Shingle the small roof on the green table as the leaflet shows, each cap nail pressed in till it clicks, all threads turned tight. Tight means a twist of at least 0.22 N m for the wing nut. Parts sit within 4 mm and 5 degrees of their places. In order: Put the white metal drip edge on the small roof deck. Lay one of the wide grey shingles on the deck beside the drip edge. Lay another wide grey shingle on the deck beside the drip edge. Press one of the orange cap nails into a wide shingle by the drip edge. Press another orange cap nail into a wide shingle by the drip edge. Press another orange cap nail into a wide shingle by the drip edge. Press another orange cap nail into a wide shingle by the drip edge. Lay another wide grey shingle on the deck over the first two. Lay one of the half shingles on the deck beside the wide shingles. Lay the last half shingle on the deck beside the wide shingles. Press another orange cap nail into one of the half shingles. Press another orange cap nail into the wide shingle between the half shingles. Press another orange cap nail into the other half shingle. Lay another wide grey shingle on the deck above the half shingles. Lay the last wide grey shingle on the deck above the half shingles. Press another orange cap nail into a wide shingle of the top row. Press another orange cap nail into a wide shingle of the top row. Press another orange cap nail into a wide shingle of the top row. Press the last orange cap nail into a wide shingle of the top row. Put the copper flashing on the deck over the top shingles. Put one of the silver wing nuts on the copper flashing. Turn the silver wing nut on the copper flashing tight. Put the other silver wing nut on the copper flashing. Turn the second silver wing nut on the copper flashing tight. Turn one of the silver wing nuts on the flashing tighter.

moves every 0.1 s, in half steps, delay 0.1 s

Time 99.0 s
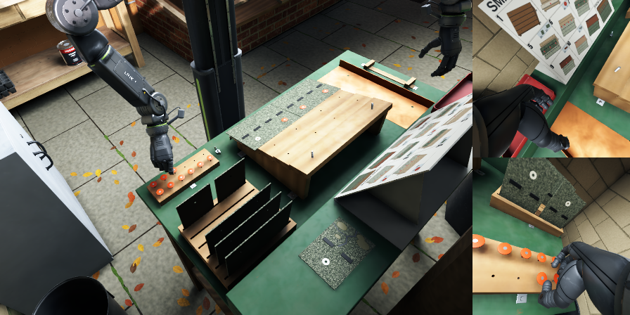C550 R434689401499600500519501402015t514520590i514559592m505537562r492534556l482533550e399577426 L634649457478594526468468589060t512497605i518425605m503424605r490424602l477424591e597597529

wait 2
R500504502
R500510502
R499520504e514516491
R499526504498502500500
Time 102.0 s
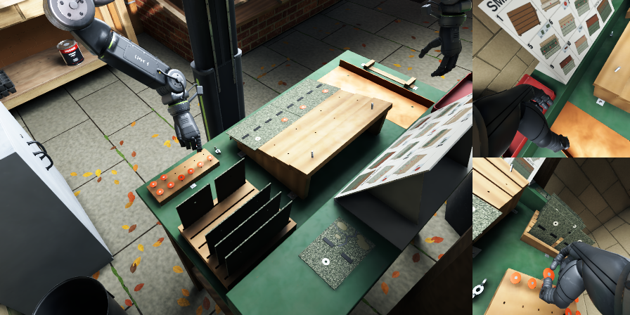C550 R462675410503600493548492412008t515524590i515553592m505537555r491534549l482534544e400575425 L634649457478594526468468589060t512497605i518425605m503424605r490424602l477424591e597597529

R610480541491454496500
R610480541491454496500e538532478
R608480539491454496500e542532477
R608482539489454495500e545532475
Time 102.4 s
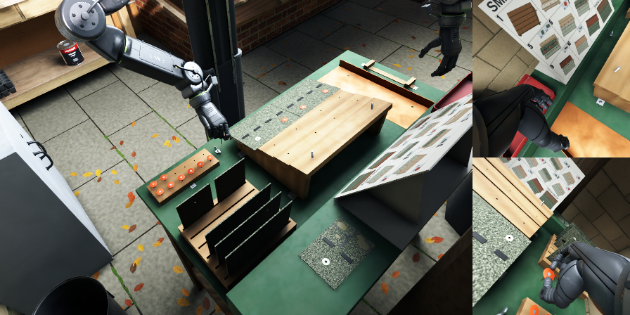C550 R478672416507599489567487427009t515524590i515553592m505538555r491535549l482534544e406581421 L634649457478594526468468589060t512497605i518425605m503424605r490424602l477424591e597597529

R605488536491458496500e550536476
R597496532491464496500e556540478
R582510527495474497500
R564522518497484497500
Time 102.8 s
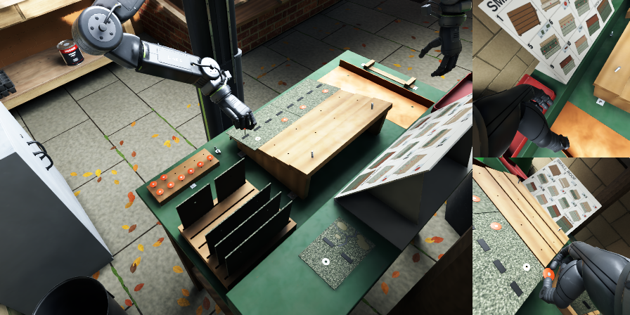C550 R495671421511598486581482444009t515524590i515553592m505538555r491535549l482534544e414587418 L634649457478594526468468589060t512497605i518425605m503424605r490424602l477424591e597597529

R539522511
R520518504
R506510501
hold
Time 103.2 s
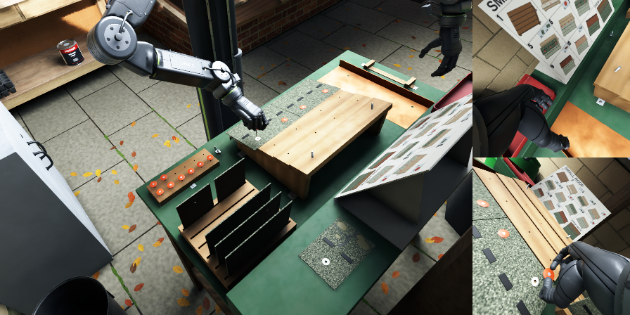C550 R501675422513598486583482447009t515524590i515553592m505538555r491535549l482534544e419591417 L634649457478594526468468589060t512497605i518425605m503424605r490424602l477424591e597597529

hold
hold
hold
R498502502505498495500
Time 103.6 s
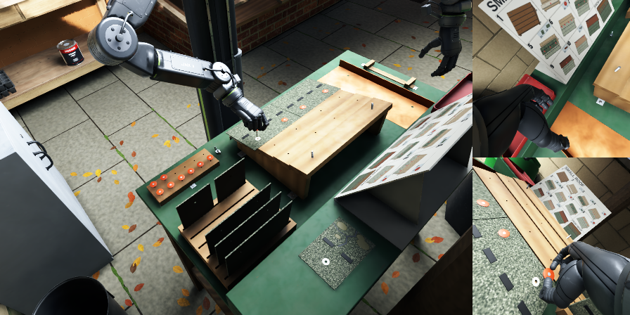C550 R501675422513598486583482447009t515524590i515553592m505538555r491535549l482534544e419592417 L634649457478594526468468589060t512497605i518425605m503424605r490424602l477424591e597597529

R498504502510496490500
R497506503514494485500
R497510503514494483500
R498512502511496488500
